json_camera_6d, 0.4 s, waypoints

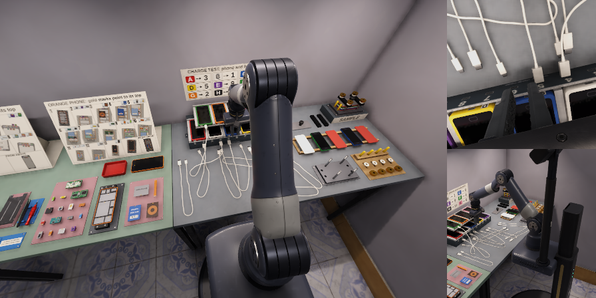R 57 -79 865, 0 62 78, -97 19 -15, 18. Base. Head -11 52. Camera 735, 0 -61 -79
{"arm": {"position": [0.057, -0.079, 0.865], "rotation": [0.240, 0.762, -0.602, -0.971, 0.187, -0.151], "gripper": 0.018}, "base": [0.000, 0.000, 0.000], "head": [-0.190, 0.909]}

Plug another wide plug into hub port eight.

{"arm": {"position": [0.170, -0.033, 0.886], "rotation": [0.266, 0.756, -0.598, -0.964, 0.206, -0.169], "gripper": 0.018}, "base": [0.000, 0.000, 0.000], "head": [-0.191, 0.908]}
